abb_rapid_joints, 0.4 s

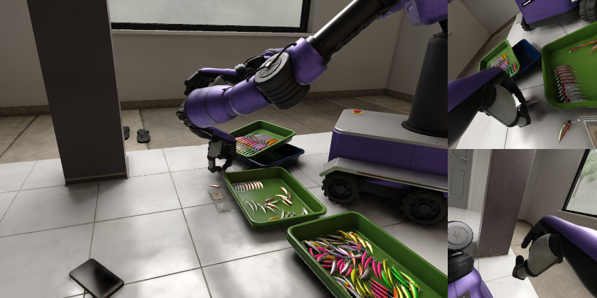R joints 77 10 -80 80 -14 -45 98, 960 182 290, 38 45 -81, 89 7 45, 14, tips 30 53 195, 30 111 198, 10 76 130, -17 70 115, -37 68 104. L joints 67 23 -56 54 87 -73 -99, 780 240 16, -1 0 -100, 34 94 -1, 0, tips 29 -62 196, 32 -95 198, 12 -78 113, -17 -73 101, -38 -72 91. Torso joints 15. Camera 237 1314 625, 41 -83 -39, -89 -45 2
T_ROB_R: MoveAbsJ [77.0,9.5,-79.8,79.8,-13.8,-44.5,98.1], vmax, fine, tool0;
T_ROB_R: g_MoveTo 14.2;
T_ROB_R: Set_thumb [29.5,53.1,195.5];
T_ROB_R: Set_index [30.2,111.1,198.0];
T_ROB_R: Set_middle [10.4,75.7,130.1];
T_ROB_R: Set_ring [-16.9,70.0,115.4];
T_ROB_R: Set_little [-37.1,68.3,104.5];
T_ROB_L: MoveAbsJ [67.4,23.2,-55.7,54.1,86.8,-72.7,-98.6], vmax, fine, tool0;
T_ROB_L: g_MoveTo 0.0;
T_ROB_L: Set_thumb [28.8,-62.2,195.9];
T_ROB_L: Set_index [31.6,-95.2,197.6];
T_ROB_L: Set_middle [11.8,-77.8,112.5];
T_ROB_L: Set_ring [-17.2,-73.1,100.8];
T_ROB_L: Set_little [-37.8,-71.6,91.3];
Set_torso [15.5];

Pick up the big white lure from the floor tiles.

T_ROB_R: MoveAbsJ [77.0,9.5,-79.8,79.7,-13.8,-44.5,98.1], vmax, fine, tool0;
T_ROB_R: g_MoveTo 14.3;
T_ROB_R: Set_thumb [29.0,52.6,196.1];
T_ROB_R: Set_index [30.2,111.1,197.9];
T_ROB_R: Set_middle [10.3,75.8,130.2];
T_ROB_R: Set_ring [-17.0,70.0,115.3];
T_ROB_R: Set_little [-36.4,68.2,104.4];
T_ROB_L: MoveAbsJ [67.0,22.7,-55.8,53.3,85.9,-71.5,-99.1], vmax, fine, tool0;
T_ROB_L: Set_thumb [29.8,-66.1,194.0];
T_ROB_L: Set_index [31.7,-92.8,196.7];
T_ROB_L: Set_middle [11.7,-77.8,112.4];
T_ROB_L: Set_ring [-17.4,-73.4,100.4];
T_ROB_L: Set_little [-36.9,-71.2,92.0];
